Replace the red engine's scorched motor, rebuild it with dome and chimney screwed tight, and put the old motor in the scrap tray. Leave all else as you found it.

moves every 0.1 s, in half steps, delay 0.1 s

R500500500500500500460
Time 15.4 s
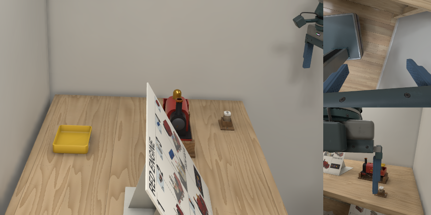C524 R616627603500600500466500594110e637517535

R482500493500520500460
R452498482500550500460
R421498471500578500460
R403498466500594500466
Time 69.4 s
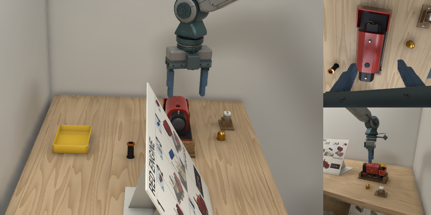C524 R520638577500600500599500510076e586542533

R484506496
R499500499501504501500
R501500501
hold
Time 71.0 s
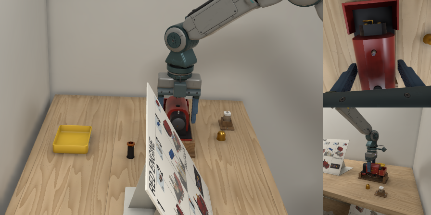C524 R518655577500600500600500502076e579550535

hold
hold
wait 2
R500472500
R500446500
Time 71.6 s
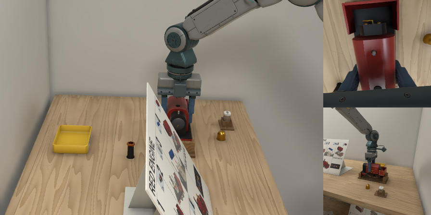C524 R518655577500600500600500502057e580549534

R500426500
R501426499
R509424494
R520430486
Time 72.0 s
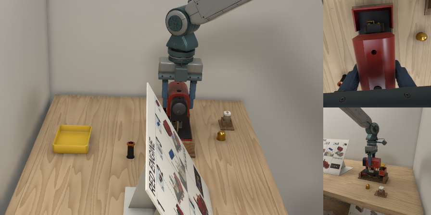C524 R518641577500600500600500502057e584543532

R547462468
R573502451
R584534443
R581546446
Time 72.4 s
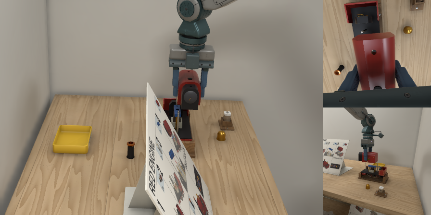C524 R529636570500600500600500502057e593533526

R576560449
R570568451
R564576457
R554582464
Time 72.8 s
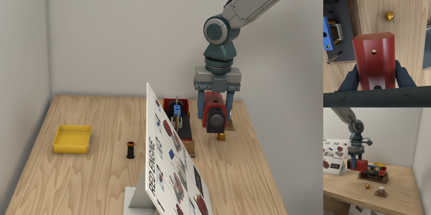C524 R544648559500600500600500502057e596529523

R539580474
R521566485
R509538494
hold
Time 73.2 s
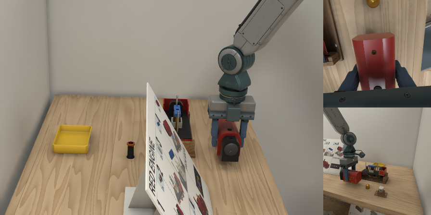C524 R551663555500600500600500502057e592533525

R500500500
hold
hold
R500508500
R500516500
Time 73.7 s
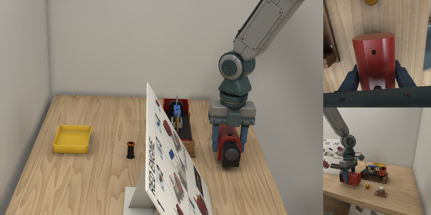C524 R551664555500600500600500502057e591534525

R500520500
R500518500
R500512500
hold
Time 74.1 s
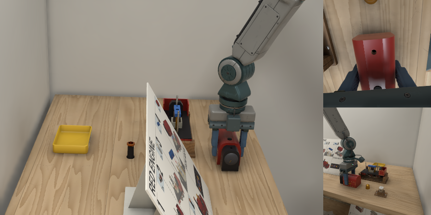C524 R551668555500600500600500501058e589536526

hold
R500500500
hold
hold
hold
R500500500500500500518
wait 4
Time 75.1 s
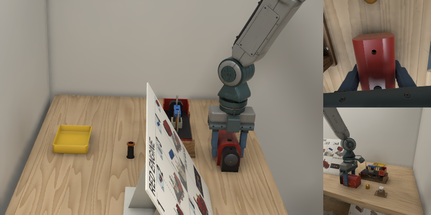C524 R551668555500600500600500502063e590536526

hold
hold
hold
R500478500
R500456500
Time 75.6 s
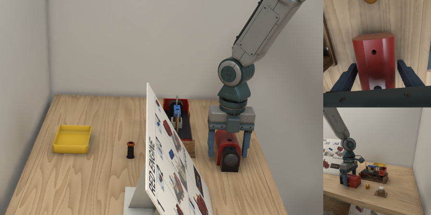C524 R551667555500600500600500502075e590535526

R500438500
R499436501500500500460
R487428510500500500460
R471424519500500500463
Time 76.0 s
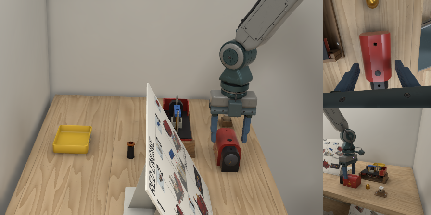C524 R550654555500600500600500501037e597529522

R450428535
R432438547
R420450558
R414460561
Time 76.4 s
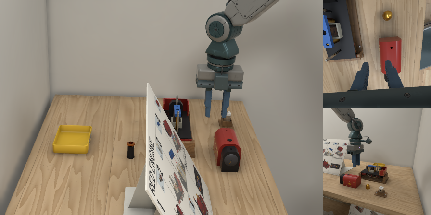C524 R537640564500600500600500502030e596530523

R413476563
R414492561
R433516549
R453532532
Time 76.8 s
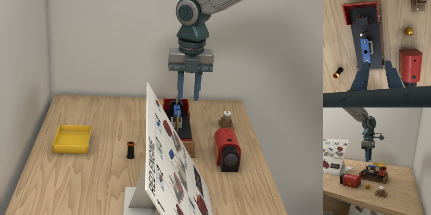C524 R521638576500600500600500502030e585541530

R476526515
R491510506
R500500500
hold
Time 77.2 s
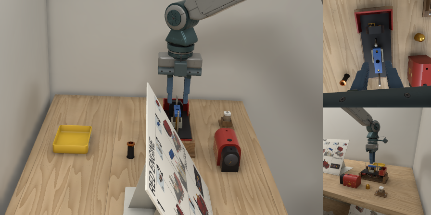C524 R518642578500600500600500502030e582545532

hold
R500514500
R501526499
R501534499
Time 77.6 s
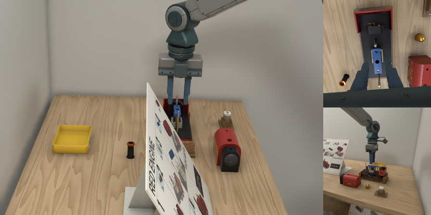C524 R518644578500600500600500502030e582546532

R500528500
R500518500
hold
hold
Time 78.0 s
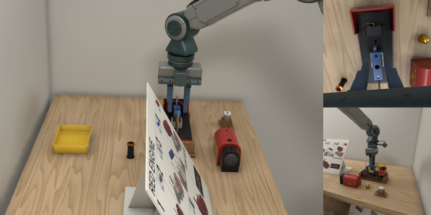C524 R518648578500600500600500502030e581547533

R501500499500502500478
R500500500
R500500500500500500500
hold
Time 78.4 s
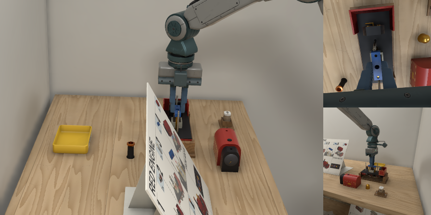C524 R518648578500600500600500501015e581547533

hold
hold
R500492500
R500486500
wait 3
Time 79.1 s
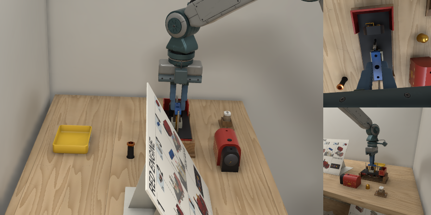C524 R518646578500600500600500501015e581546532

R500500500
hold
R494490500
R483472500
R459474498
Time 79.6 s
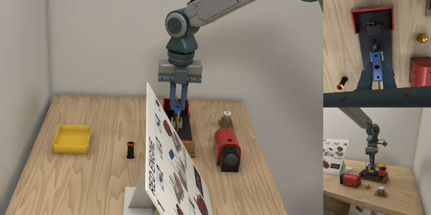C524 R517645578500600500600500501015e581546532

R435502496
R419536495
R419558495
R432568496
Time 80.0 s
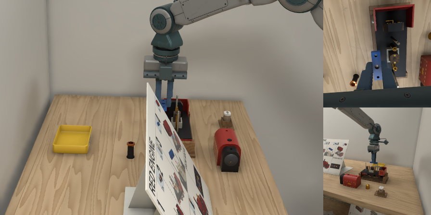C524 R504647577501600500600499501015e572560534

R443578496
R459578498
R476570498
R489548500
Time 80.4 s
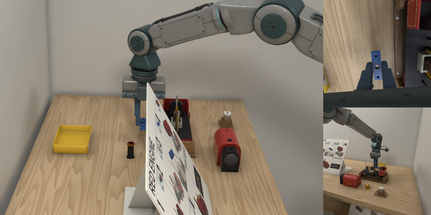C524 R494662577501600500600499501015e566576536

R497522500
hold
hold
hold
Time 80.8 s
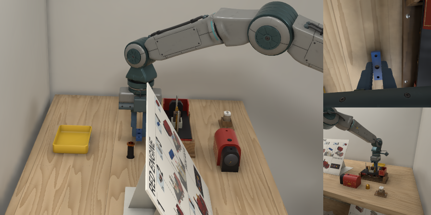C524 R493666577500600500600500501015e565577536

R500510500
R500516500
R500522500
R500520500
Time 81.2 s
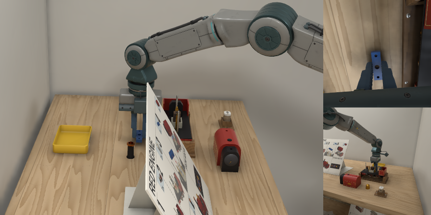C524 R493669577500600500600500501015e565579536

hold
R500504500
hold
hold
R500500500
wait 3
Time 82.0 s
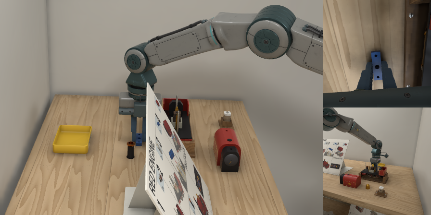C524 R493670577500600500600500501015e564580536

R500500500500500500515
hold
hold
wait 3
R501474499
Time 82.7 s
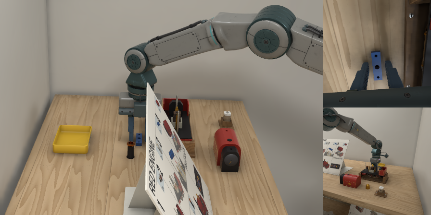C524 R493670577500600500600500501030e564580536

R506446500
R517418500
R531410500
R547408502
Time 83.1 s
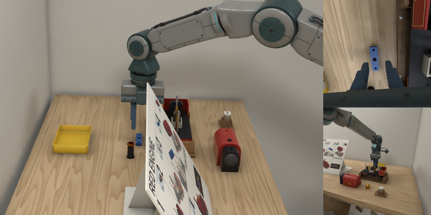C524 R496657577500600500600500501030e568569535

R562416504
R578430505
R583446505
R575476502
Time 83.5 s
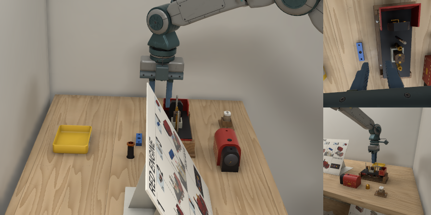C524 R510642577499600500600501501030e578550532

R557502504
R530512502
hold
R501500499
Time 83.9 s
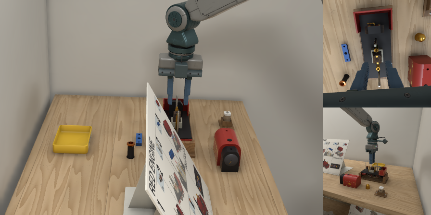C524 R518643578500600500600500501030e582545531

hold
hold
R499522501
R499546501
R500556500
